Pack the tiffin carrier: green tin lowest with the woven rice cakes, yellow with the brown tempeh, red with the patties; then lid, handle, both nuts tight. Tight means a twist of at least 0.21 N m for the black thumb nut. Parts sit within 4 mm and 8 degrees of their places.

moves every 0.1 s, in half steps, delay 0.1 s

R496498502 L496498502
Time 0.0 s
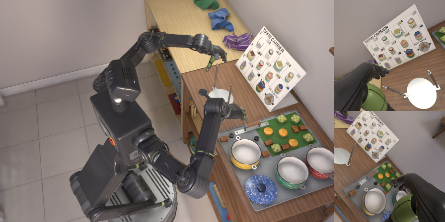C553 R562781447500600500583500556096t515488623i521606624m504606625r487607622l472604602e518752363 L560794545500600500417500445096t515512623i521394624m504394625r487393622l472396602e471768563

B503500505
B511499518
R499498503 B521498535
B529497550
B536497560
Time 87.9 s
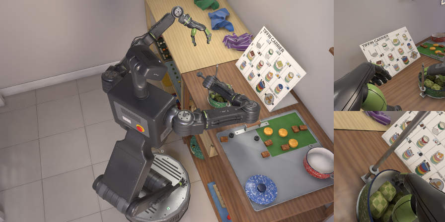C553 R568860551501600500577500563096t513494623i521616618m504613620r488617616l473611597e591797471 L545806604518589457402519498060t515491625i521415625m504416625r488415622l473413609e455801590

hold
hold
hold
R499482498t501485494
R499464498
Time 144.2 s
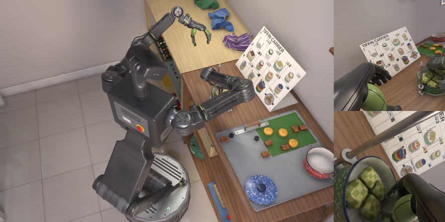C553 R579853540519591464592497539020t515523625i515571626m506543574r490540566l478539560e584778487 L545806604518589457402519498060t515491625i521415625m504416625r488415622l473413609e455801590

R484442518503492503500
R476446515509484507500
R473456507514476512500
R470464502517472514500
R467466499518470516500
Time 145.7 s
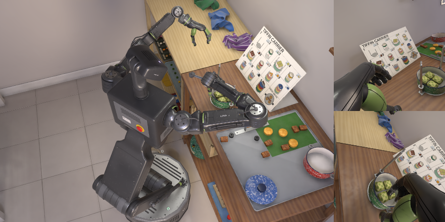C553 R556827529502600499543500590028t515517625i515577626m506543574r490540566l478539560e591774444 L545806604518589457402519498060t515491625i521415625m504416625r488415622l473413609e455801590

R583494440502476504500
R585496448498480501500t500498500
R574498455498482501500
R553498466500486500500
R533496479499492498500
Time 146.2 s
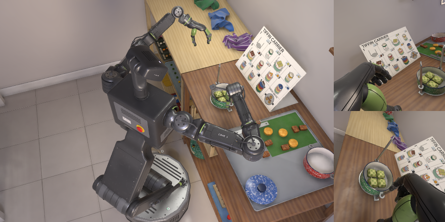C553 R579826513499600500522500598047t515504625i515589626m506543574r490540566l478539560e582789412 L545806604518589457402519498060t515491625i521415625m504416625r488415622l473413609e455801590

R513496490499496498500
R503498497
hold
hold
B499500500
B491500500
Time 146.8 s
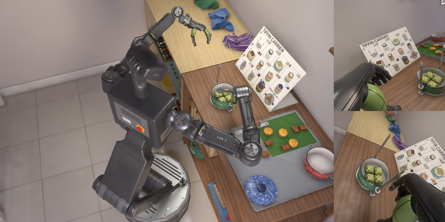C553 R582826511500600500519500598047t515504625i515589626m506543574r490540566l478539560e582790411 L545806604518589457402519498060t515491625i521415625m504416625r488415622l473413609e455801590

B477500500
B462500500
B451500499
B446500499
B450500500
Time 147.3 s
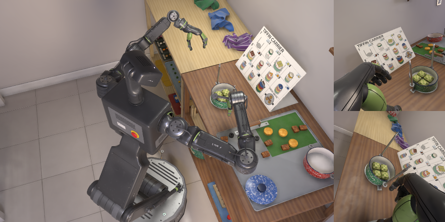C553 R573826499500600500519500598047t515504625i515589626m506543574r490540566l478539560e572790399 L537806592518589457402519498060t515491625i521415625m504416625r488415622l473413609e446801578

B459500500
B474500500
hold
B500502505
B504505514
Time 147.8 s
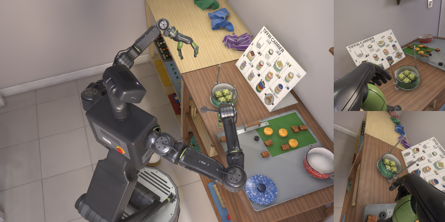C553 R562825483500600501519499598047t515504625i515589626m506543574r490540566l478539560e562790385 L525806576518589458402519498060t515491625i521415625m504416625r488415622l473413609e437800563

B505508524
B505510533
B506513541
B507516550
B508519557
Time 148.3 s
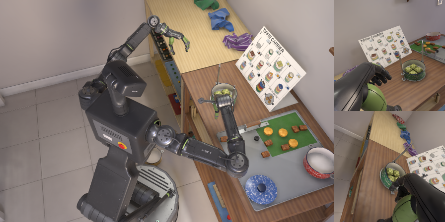C553 R556826500500600500509500600047t515504625i515589626m506543574r490540566l478539560e566790401 L511806589522589459402519489060t515491625i521415625m504416625r488415622l473413609e423801567

B510521564
B511523569
B511524574
B511526578
B511526580
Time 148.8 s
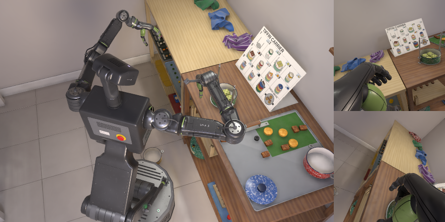C553 R534826537500600500485500599047t515504625i515589626m506543574r490540566l478539560e567790443 L469807612531589466408519465060t515491625i521415625m504416625r488415622l473413609e388801569

B511527581
B512527582
B512527581
B512526579
B511525576
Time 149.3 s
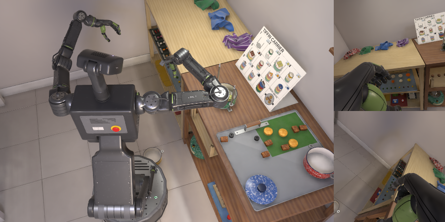C553 R490826576500600500453500588047t515504625i515589626m506543574r490540566l478539560e550790502 L403807625541589478425519437060t515491625i521415625m504416625r488415622l473413609e338801556

B510524572
B510522567
B509520561
B508517554
B507515546
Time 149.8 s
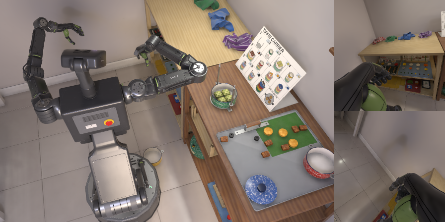C553 R453826593500600500434500575047t515504625i515589626m506543574r490540566l478539560e532790532 L357806621545589488442519421060t515491625i521415625m504416625r488415622l473413609e313801541

B506512538
B505510529
B503507520
B502503511
hold
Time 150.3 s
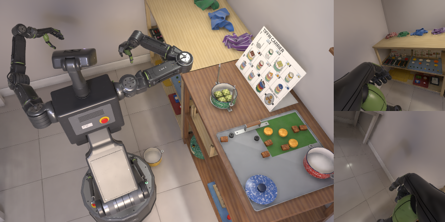C553 R431826599500600500424500566047t515504625i515589626m506543574r490540566l478539560e517790549 L332806614546589494452519414060t515491625i521415625m504416625r488415622l473413609e299801529

hold
hold
hold
hold
Ri500501500
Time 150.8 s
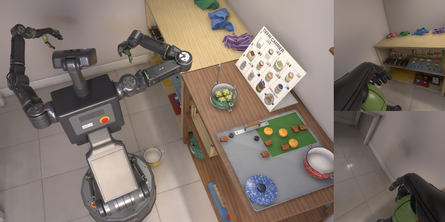C553 R430826599500600500424500565047t515504625i515589626m506543574r490540566l478539560e516790550 L331806614546589494453519414060t515491625i521415625m504416625r488415622l473413609e299801528

Rt500495500i500507499m500501505r500500501
Rt500482497i502520494m498512524r499502514l501498505
Rt498471491i504528489m497546539r497524541l499507529
Rt500469485i505532483m498577529r496565545l495541545
Rt500476485i504522487m500574508r498581524l488578524
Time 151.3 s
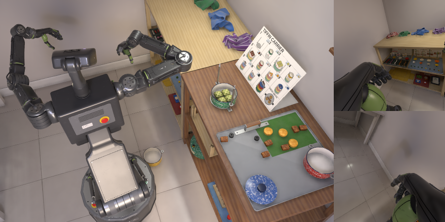C553 R430826599500600500424500565079t515488622i517607620m504556600r489543584l479537569e516790550 L331806613546589494453519414060t515491625i521415625m504416625r488415622l473413609e299801528

Rt500488491i502512492m501545493r501561500l491577494
Rt501496495r502527492l496546479
Rt501499497r500514493l501515487
R499500498t501503503i500495505m500494505r500499503l503496504
R499514498t500511509i500488510m500488510r500491508l503492509
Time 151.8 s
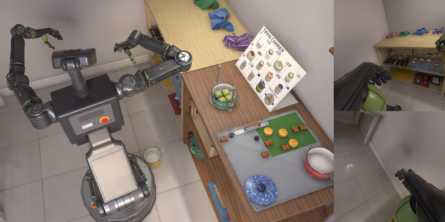C553 R430826599500600500424500565096t515464607i521629607m504630608r488625608l469623586e516790550 L331806613546589494453519414060t515491625i521415625m504416625r488415622l473413609e299801528

R500532500i500488510m500488510l502492508
R501556502500498500500t500511507i500486509m500488508r500488508l501491508
R501580502i500486508m500488508r500489507l500490508
R501596502500498500500t500505503i500487507m500488506r500489505l500490507
R502602504502496499500t500503502i500489505m500488504r500488503l500489507
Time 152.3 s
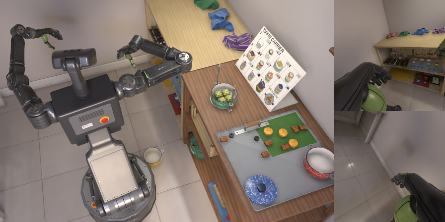C553 R430838600500600500423500564096t515478617i521612621m504613622r488612619l472610599e517791549 L331806613546589494453519414060t515491625i521415625m504416625r488415622l473413609e299801528

R503604501t500505503i500489502m500488501r500489501l501491505
R504604498t500508504m500495500r500494500
R508604492500498500500t500511505m500495500r500496500
R510604489502496499500t500512503
R514602483t500503501i500499500m500499500
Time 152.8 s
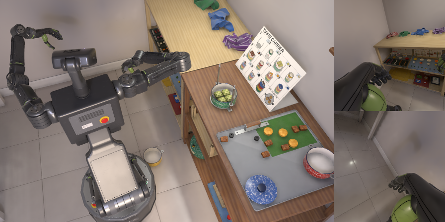C553 R431867601500600499422501562096t515487623i521597625m504599625r488598621l472597606e514793553 L331806614546589494453519414060t515491625i521415625m504416625r488415622l473413609e299801528

R516600476t500504501i500497501m500498500
R520596470502498499500t500503500i501500500m500499500
R524594464502496499500t500504500i500501500
R528592458
R528588453502498499500t500502501i500498500m500499500
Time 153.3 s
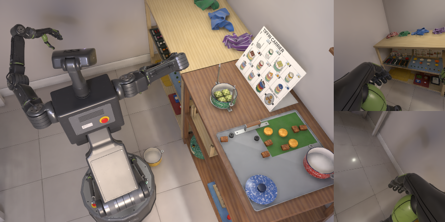C553 R436898593500600500420500560085t515496625i521596625m504596625r488597622l473597606e511801557 L331806613546589494453519414060t515491625i521415625m504416625r488415622l473413609e299801528

R529586451502498499500t500501500i501500500m500501500
R530586448502498499500i500501500
R531586445503496501500i500501500m500501500
R531584445
R530586444500498500500
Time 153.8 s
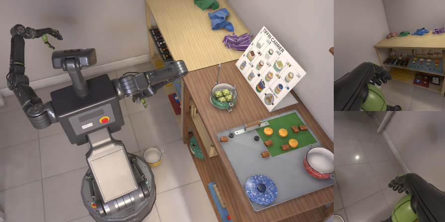C553 R444922579500600500418500558084t515498625i521596625m504597625r488597622l473597606e510816552 L331806613546589494453519414060t515491625i521415625m504416625r488415622l473413609e299801528

R528586444500496500500e495564463
R528586444
R528584444502498499500
R527578447502498499500
R526568454
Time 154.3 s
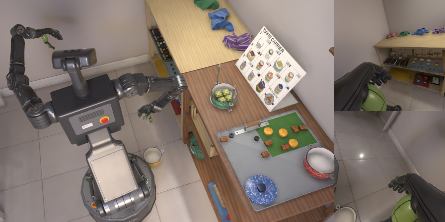C553 R451944566500600500418500557084t515498625i521596625m504597625r488597622l473597606e509830542 L331806613546589494453519414060t515491625i521415625m504416625r488415622l473413609e299801528

R518548466500498500500
R510530478
R505514491
hold
hold
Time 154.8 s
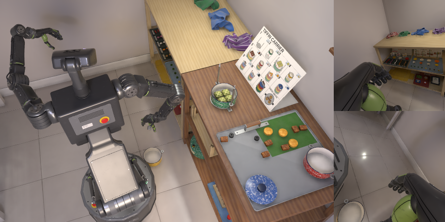C553 R456956559500600500417500556084t515498625i521596625m504597625r488597622l473597606e506838537 L331806614546589494453519414060t515491625i521415625m504416625r488415622l473413609e299801528

hold
R495506498500498500500
R492518497
R488530497
R485536496500498500500
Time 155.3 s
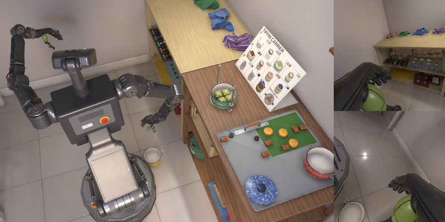C553 R455959558500600500417500555084t515498625i521596625m504597625r488597622l473597606e504840537 L331806613546589494453519414060t515491625i521415625m504416625r488415622l473413609e299801528

R486530497
R492518497
R497508497
R499502498502500499500
hold
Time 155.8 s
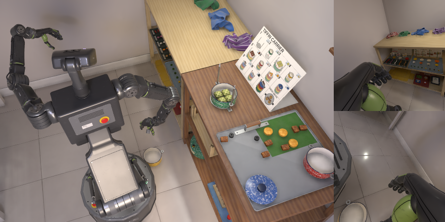C553 R452965558500600500416500555084t515498625i521596625m504597625r488597622l473597606e499846538 L331806613546589494453519414060t515491625i521415625m504416625r488415622l473413609e299801528

hold
hold
R499502498 L499502498
R499508498e499510503 L499508498e500510500
R500516500e501518502 L500516496e500520500
R500522500e503526501 L498524496e500526500
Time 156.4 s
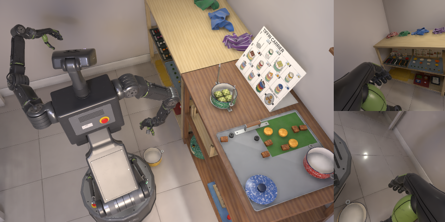C553 R452967558500600500416500555084t515498625i521596625m504597625r488597622l473597606e498848538 L331808614546589494453519414060t515491625i521415625m504416625r488415622l473413609e299803528

R500528500e502532499 L498528496e501532502
R499536498e500538500 L499536498e501538502
R499544498e496544502 L501542497e500544500
R499550498e493550503 L499548498e500548500
R500552500e490552502 L498552496e499550498
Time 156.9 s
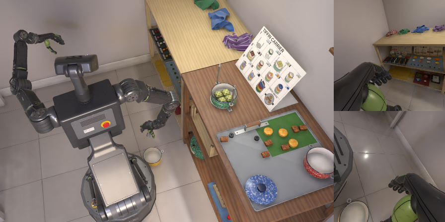C553 R452977558500600500416500554084t515498625i521596625m504597625r488597622l473597606e497859538 L331818613546589494453519414060t515491625i521415625m504416625r488415622l473413609e299814528

R500544500e496544500 L498546496e500546500
R500538500e500540500 L498538496e500540500
R502536499e502540499 L499536498e500540500
R500538500e500540500 L499538498e500540500
R499536498e502540499 L498536496e500540500
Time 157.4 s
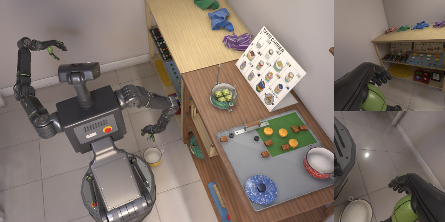C553 R452988558500600500416500555084t515498625i521596625m504597625r488597622l473597606e497869538 L331830613546589495453519414060t515491625i521415625m504416625r488415622l473413609e299823528

R499538498e500540500 L498538496e500542500
R501538497e500540500 L498538496e500540500
R500536500e500540500 L501536497e500538500
R500536500e502538499 L499536498e500538500
R500536500e502538499 L499536498e500538500
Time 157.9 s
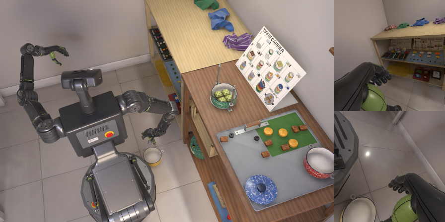C553 R452999558500600500416500555084t515498625i521596625m504597625r488597622l473597606e497880538 L331840613546589494453519414060t515491625i521415625m504416625r488415622l473413609e299834528

R499536498e502538499 L499536498e500538500
R499540498e498542501 L499540498e500542500
R499540498e498542501 L498540496e500542500
R498538501e500540500 L499538498e500540500
R500536500e502540499 L499536498e500538500
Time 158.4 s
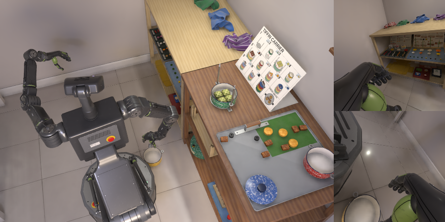C553 R452999558500600500416500554084t515498625i521596625m504597625r488597622l473597606e497891538 L331852613546589494453519414060t515491625i521415625m504416625r488415622l473413609e299845528

R500536500e502540499 L499538498e500540500
R500540500e498542501 L499540498e500542500
R500540500e500542500 L497540499e500542500
R500540500e500542500 L497540499e500542500
R500536500e502540499 L498538496e500540500
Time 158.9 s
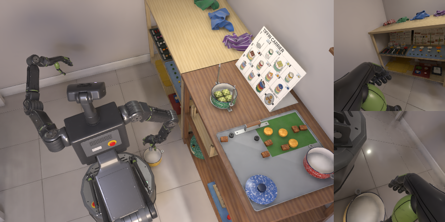C553 R452999558500600500416500555084t515498625i521596625m504597625r488597622l473597606e497902538 L331862613546589495453519414060t515491625i521415625m504416625r488415622l473413609e299856528

R499538498e500540500 L499538498e500540500
R499540498e500542500 L499538498e500542500
R500540500e502542499 L499540498e500542500
R500538500e502542499 L499540498e500542500
R502540499e500542500 L497540499e500542500
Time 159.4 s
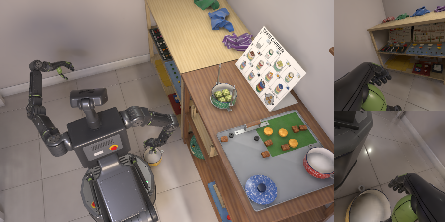C553 R452999558500600500416500555084t515498625i521596625m504597625r488597622l473597606e497913538 L331874613546589494453519414060t515491625i521415625m504416625r488415622l473413609e299867528

R500542500e498544501 L499542498e500544500
R498540501e498542501 L499542498e500544500
R500538500e500540500 L499538498e500540500
R500536500e500540500 L499536498e500538500
R500534500e502538499 L497534499e500536500
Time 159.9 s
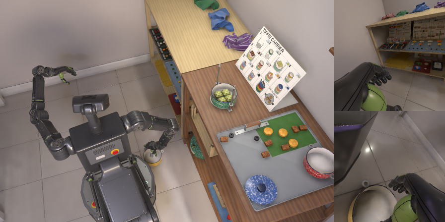C553 R452999558500600500416500555084t515498625i521596625m504597625r488597622l473597606e497924538 L331885613546589494453519414060t515491625i521415625m504416625r488415622l473413609e299879528

R500530500e506534499 L497530499e501534502
R499522498e512528497 L499522498e501528502
R500514500e508518499 L500514500e501518502
R500506500e502510499 L500506500
Re498502501
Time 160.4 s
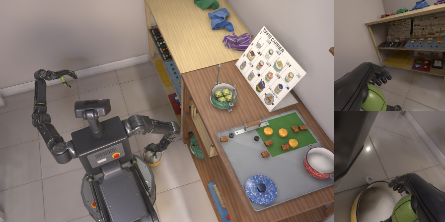C553 R452999558500600500416500555084t515498625i521596625m504597625r488597622l473597606e499932538 L331892613546589494453519414060t515491625i521415625m504416625r488415622l473413609e299887529

hold
R500500500 L497502499
hold
hold
R500504500500504500500
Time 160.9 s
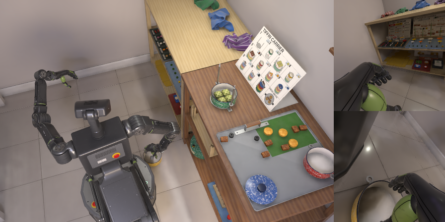C553 R452999558500600500416500555084t515498625i521596625m504597625r488597622l473597606e498932538 L331893613546589494453519414060t515491625i521415625m504416625r488415622l473413609e299887529

R503510501500510500500
R504524500500514500500
R507538501500514500500t500494500i500506500m500506500r499506500l500505498
R504548500500510500500t500493499i500504500m500507500r499507500
R499550498500504500500i500504500r500506500l499505498
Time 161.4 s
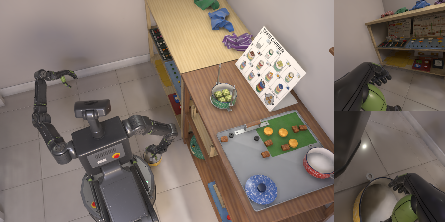C553 R453999558500600500421500562087t515496625i521598626m504598625r488598622l473598606e494937536 L331893613546589494453519414060t515491625i521415625m504416625r488415622l473413609e299887529

R489540485496500502500i500502500e443532514
R492524486498500501500t501499500e447518534
R506512508504500498500t501495499i500504499m500504500r500504500l500503498e450508541 L499498498
R512504519505500496500t500485493i500515492m500515493r500513494l500512492e467502529
Rt499484492m500512494
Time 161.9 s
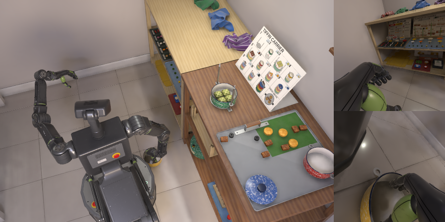C553 R452999556499600499422500563096t516490624i521602625m504604625r488605622l472603603e480944542 L331893613546589494453519414060t515491625i521415625m504416625r488415622l473413609e299887529

Rt503487493i500512493m500510494r500510494l500510493
R500498500t501484492i500505497m499511495r500505497l499508493
Rt502481490m499511494r500506496l498508493
Rt502478488m499512494r499506496
Rt504475487i500502499m499513495l498508494
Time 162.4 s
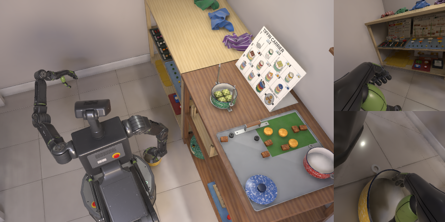C553 R453999558500600500422500563096t512491622i521617618m504612620r488616616l473611597e478944543 L331893613546589494453519414060t515491625i521415625m504416625r488415622l473413609e299887528

Rt504474487i500501499m500511496l498506495
Rt504485494i500496501m500505499r499503499l499504497
Rt505496499i500491504m500501500
Rt504508502i500487505m500497501l499503498
Rt504507501i500492503m500498500
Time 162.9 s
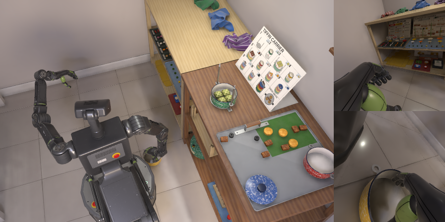C553 R453999558500600500422500563096t512493623i521613619m504613620r488617615l473612596e478944543 L331893613546589494453519414060t515491625i521415625m504416625r488415622l473413609e299887528

Rt502499499i500500499m501500500r500501500
R499498503t501491497i500506498m500503499
Rt500486496i500507498m500504499
Rt501485496i500506498m500504499
Rt502484495i500504498
